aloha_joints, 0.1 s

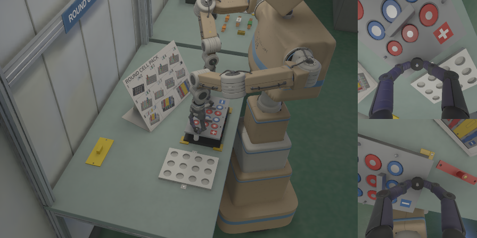R joints 96 0 -122 102 -58 0 -70, 314 -84 93, -1 0 -100, -17 -99 0, 21, tips 0 -19 145, 0 19 146. L joints 91 10 -116 81 -64 5 100, 414 146 92, 0 -1 -100, -47 88 -1, 22, tips 0 19 145, 0 -19 146. Torso joints 597. Base. Camera 685 1331 1369, -11 -70 -71, -99 15 0
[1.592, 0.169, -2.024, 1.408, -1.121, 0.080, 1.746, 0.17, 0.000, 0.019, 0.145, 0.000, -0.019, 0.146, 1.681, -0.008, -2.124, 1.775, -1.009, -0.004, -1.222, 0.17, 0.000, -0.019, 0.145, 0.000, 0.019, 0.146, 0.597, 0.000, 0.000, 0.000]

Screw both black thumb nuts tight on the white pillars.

[1.632, 0.147, -2.093, 1.431, -1.068, 0.117, 1.355, 0.05, 0.000, -0.002, 0.135, 0.000, 0.014, 0.128, 1.634, 0.016, -2.055, 1.767, -1.089, -0.041, -0.783, 0.05, 0.000, 0.004, 0.134, 0.000, -0.015, 0.128, 0.597, 0.000, 0.000, 0.000]
